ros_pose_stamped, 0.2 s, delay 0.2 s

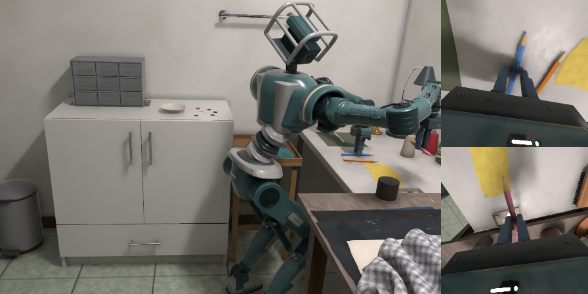R 360 -391 933, 0 1 -100, 95 -32 0, 12. L 386 -51 782, 0 0 -100, -32 -95 0, 27. Base. Camera -842 -1400 1416, 36 87 -35, 93 -37 4
right_pose: {position: {x: 0.3599, y: -0.3914, z: 0.9326}, orientation: {x: -0.813, y: -0.582, z: -0.003, w: 0.002}}
right_gripper: {position: 0.0116}
left_pose: {position: {x: 0.3855, y: -0.0510, z: 0.7817}, orientation: {x: 0.987, y: -0.162, z: -0.001, w: 0.002}}
left_gripper: {position: 0.0266}
base: {forward: 0.0000, left: 0.0000, turn_left: 0.000}

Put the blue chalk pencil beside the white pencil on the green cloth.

right_pose: {position: {x: 0.3596, y: -0.3916, z: 0.9327}, orientation: {x: -0.813, y: -0.582, z: -0.003, w: 0.002}}
right_gripper: {position: 0.0088}
left_pose: {position: {x: 0.3851, y: -0.0513, z: 0.7741}, orientation: {x: 0.987, y: -0.161, z: 0.000, w: 0.002}}
base: {forward: -0.0001, left: 0.0000, turn_left: 0.000}
